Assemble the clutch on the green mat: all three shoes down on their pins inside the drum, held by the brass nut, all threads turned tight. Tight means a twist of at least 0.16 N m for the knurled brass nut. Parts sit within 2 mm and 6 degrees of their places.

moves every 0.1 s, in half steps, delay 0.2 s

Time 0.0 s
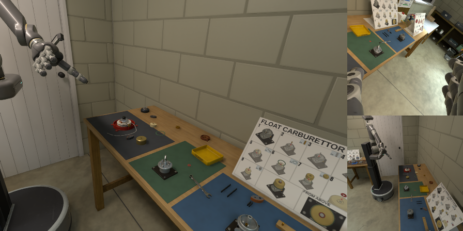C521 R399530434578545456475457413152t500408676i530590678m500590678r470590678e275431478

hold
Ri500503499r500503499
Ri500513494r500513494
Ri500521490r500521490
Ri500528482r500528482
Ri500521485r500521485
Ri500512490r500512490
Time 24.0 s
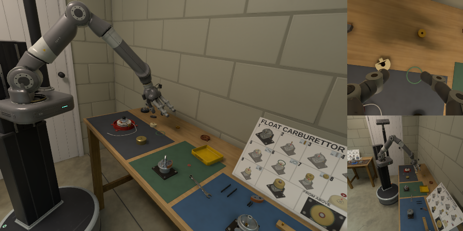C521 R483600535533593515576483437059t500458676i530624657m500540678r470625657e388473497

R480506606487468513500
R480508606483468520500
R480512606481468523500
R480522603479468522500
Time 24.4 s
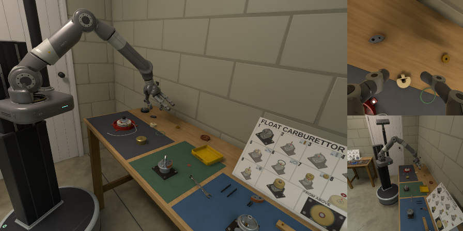C521 R477602561518598511592487463059t500458676i530625657m500540678r470625657e391482508

R481536593482470519500
R486554564486478514500
R493566533492486509500
R497558513496492505500
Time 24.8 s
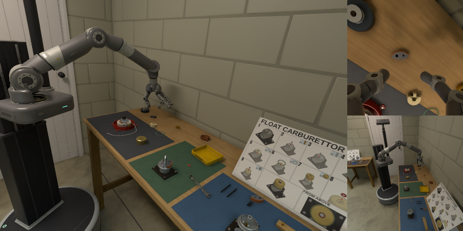C521 R474609577505600501598496481059t500458676i530625657m500540678r470625657e398501521

R499540504
R499518502
hold
R501500498
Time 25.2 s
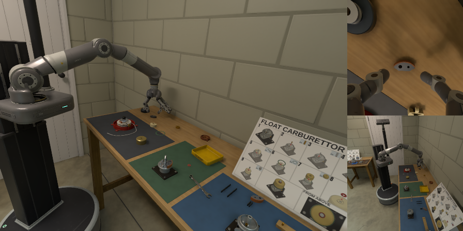C521 R473619579502600499599497485059t500458676i530625657m500540678r470625657e401509524

hold
R500502500
R499510502
R499520502
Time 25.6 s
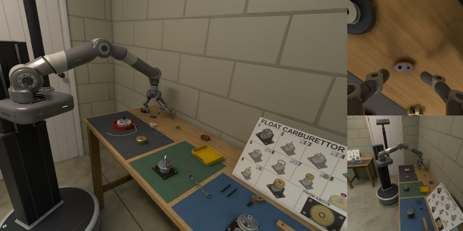C521 R473619579503600499599497485059t500458676i530625657m500540678r470625657e401509524

R500530503
R502532501
R500524500
R498514499t500504500m500495500
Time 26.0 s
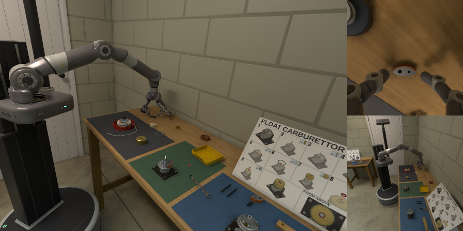C521 R473625580502600499599497485059t500458676i530625657m500540678r470625657e402513525

R498506499t500505500
R500502500t500505500m500495500
Rt500505500m500495500
Rt500501500m500499500
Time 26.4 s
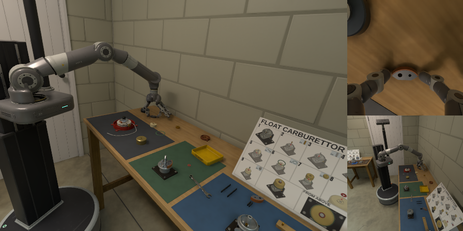C521 R473627580502600499599498485051t500461676i530625657m500536679r470625657e402514525

Rt500504499i500498502m500494498r500499501
Rt500506499i500493506m500490498r500494505
R501500498r500491508
R501484498t500507499i500492506
R501462498501498498500i500492506r500492506
R500432500i500492506m500491498r500492506
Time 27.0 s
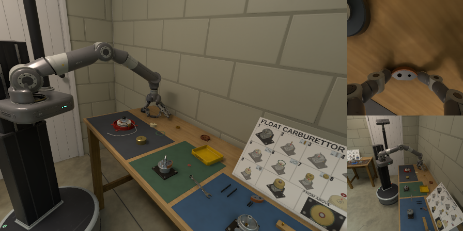C521 R473626580502600499599498485050t500461676i530618662m500534678r470617663e402513525

R499414494501500498500i500492505r500492506
R503416477505498494500i500492505r500492505
R507430454509496489500i500492505r500496503
R513450428511494483500i500492505
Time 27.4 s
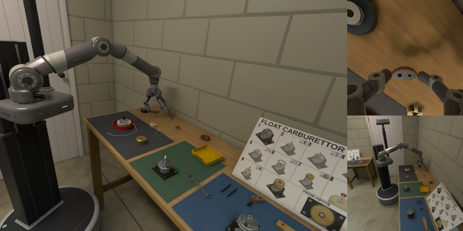C521 R474610578505600502599495486049t500462676i530608669m500534678r470609670e398501521

R517468407512494479500i500492505r500498501
R518480396515494476500i500493504r500500499
R518486393513494475500
R516490392506494477500
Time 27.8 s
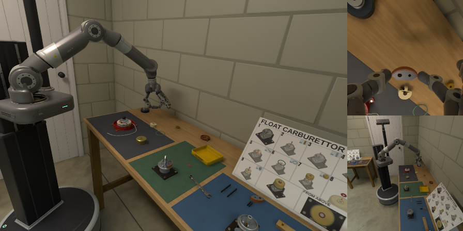C521 R478602559520597512598481490049t500462676i530599675m500535678r470603673e393482506

R518494393501494483500
R517496395496496489500
R518496393492496494500
R520496394491494498500
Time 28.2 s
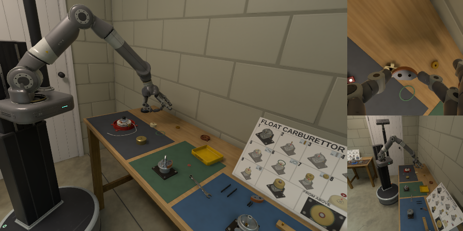C521 R481600539533593516595468493049t500462676i530597676m500534678r470602674e390473492

R520498394490494500500
R518500393490496500500
R517498395491496498500
R520498394490496497500
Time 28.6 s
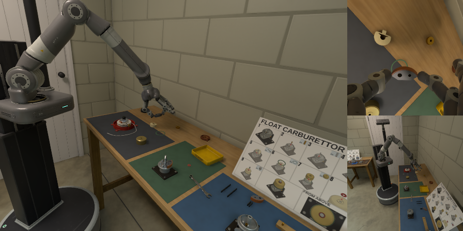C521 R485600515534593511594466499049t500462676i530597676m500534678r470602674e391471482

R521500393490496497500
R520500394490496500500
R518500393490496500500
R520500394490494502500
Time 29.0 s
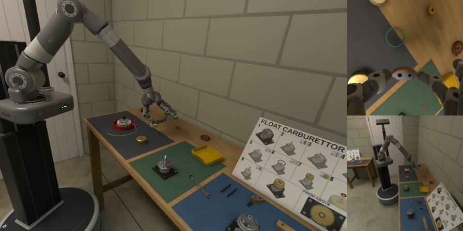C521 R490600492536593506593464505049t500462676i530597676m500534678r470602674e392470472

R521500396491494505500
R522500394491496514500
R522502394492496522500
R525504394494494526500
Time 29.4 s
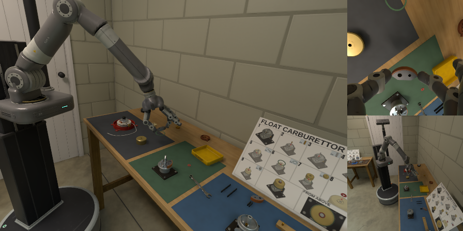C521 R494600468532595501594468512049t500462676i530597676m500534678r470602674e396473462

R525506394497494529500
R524510395501494527500
R521516398502494523500
R515530419501496514500
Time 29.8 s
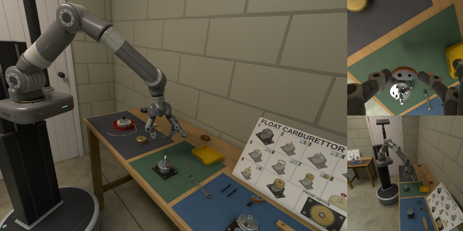C521 R500601442510599499598490517049t500462676i530597676m500534678r470602674e406485451

R510542446501498508500
R504544473
R502538491
R498522499
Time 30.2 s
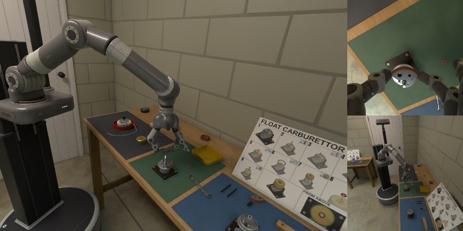C521 R502609429502600501598498520049t500462676i530597676m500535678r470602674e413497444

hold
hold
hold
R503504497
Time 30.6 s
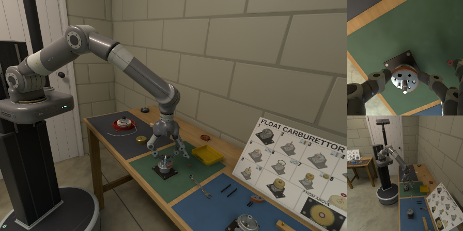C521 R502612428502600500598498519049t500462676i530597676m500535678r470602674e414498444

R504508493499502502500
R502510494
R501512498500500500500
R500512500
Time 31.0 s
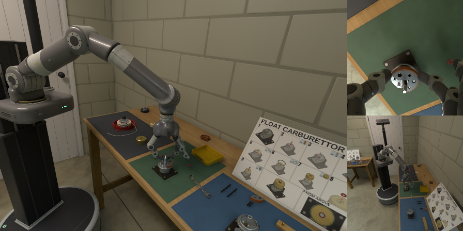C521 R502614427501600500598499519049t500462676i530597676m500535678r470602674e415499444

R500512500
hold
hold
hold
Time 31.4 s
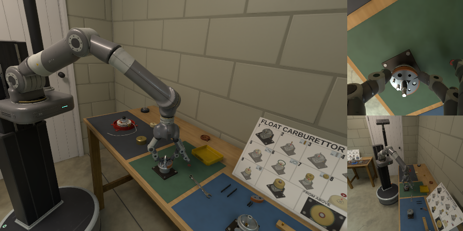C521 R502616428502600500598498519049t500462676i530597676m500534678r470602674e415501443

R498502499t500503499m500495499r500503498
Rt500499500m500499500r500501500
Rt500498500m500501500
R500502500t500497500m500503500
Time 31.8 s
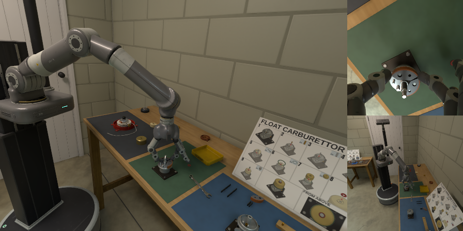C521 R502616428502600500598498519051t500461676i530597676m500535678r470601675e415500443

Rt500496500m500504500
Ri500502499m500504500
R500496500t500498500i500509495r500507495
R500482500i500516491r500513491
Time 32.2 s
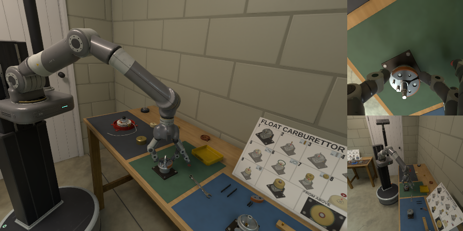C521 R502617428502600500598498519058t500458676i530598675m500539678r470602674e415501443

R499462502500498500500i500516490r500516489
R498440509498484496500i500514490r500514490
R496428520498468493500r500511491
R490436546495454488500i500507494r500507494
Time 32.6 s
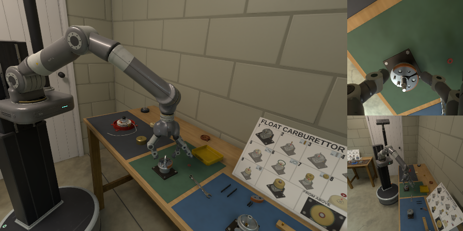C521 R502609428503600499597497524059t500457676i530613667m500540678r470617664e413496444

R487454572491444482500
R483472593488438477500r500504496
R481484598488436474500r500502498
R480492603488436474500
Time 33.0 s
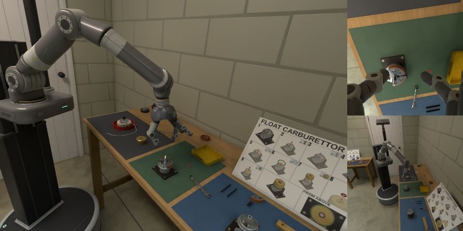C521 R500598445520598497574487566059t500457676i530614666m500540678r470623658e402481448

R480496603486436476500r500503497
R480498606484436482500
R482498604483436489500
R483500605483436496500
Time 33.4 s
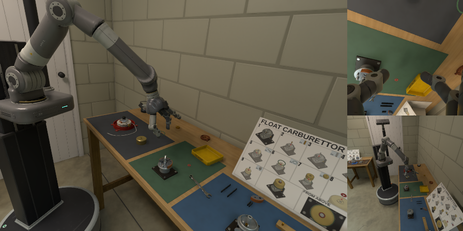C521 R496597465535594500537486592059t500457676i530614666m500540678r470622659e394472454

R483500603483436499500
R483500605483436499500
R483500603483436499500
R483500603484436497500
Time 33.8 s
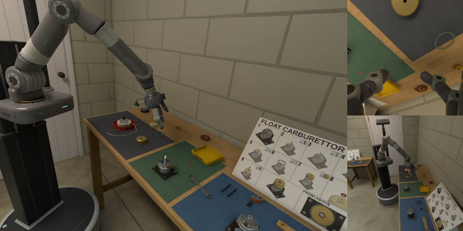C521 R492597489536593505487500599059t500457676i530614666m500540678r470622659e394471459

R484500601485438496500
R484500598485442496500
R486500589488448495500
R489500566494468498500
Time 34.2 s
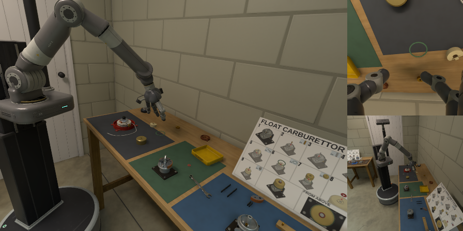C521 R489597511535593510443512581059t500457676i530614666m500540678r470622659e396473464

R494498542498488499500
R496500520500496500500
R498500506
hold
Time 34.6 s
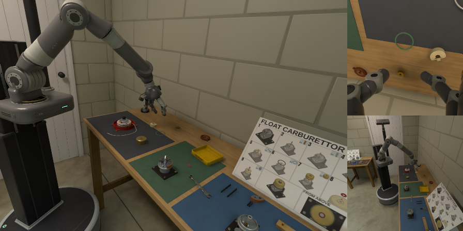C521 R487597522534593512431516571059t500457676i530614666m500540678r470622659e398475467

hold
hold
B500500497
R500500500 B500500493
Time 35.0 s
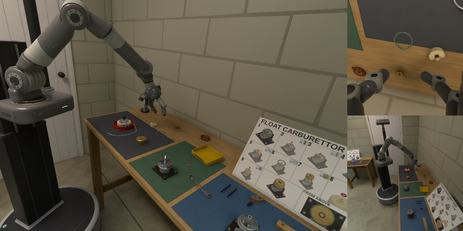C521 R487597522534593513432516571059t500457676i530614666m500540678r470622659e398475466

B500500493
hold
hold
hold
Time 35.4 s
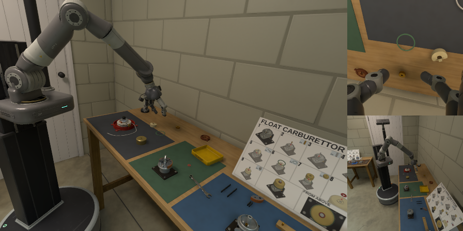C521 R488597520535593512433515572059t500457676i530614666m500540678r470622659e398475465

hold
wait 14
B497500497
B487500488
B473501474
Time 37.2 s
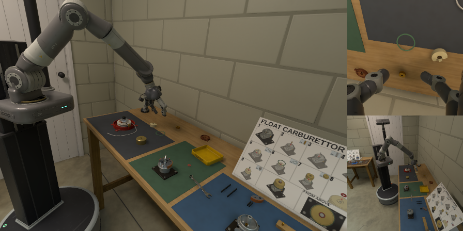C521 R488597519534593512433515572059t500457676i530614666m500540678r470622659e397475465

R496496499 B460501460
R497496497 B450502451
R498498499 B444503444
B442503443
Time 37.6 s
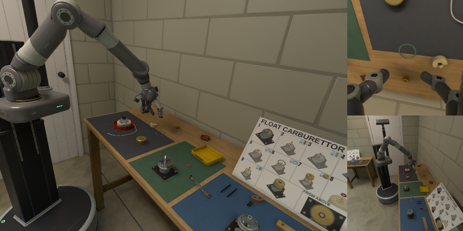C521 R478597507536593508441515579059t500457676i530614666m500540678r470622659e382475464

B445503448
B452502455
B463501465
B477501477
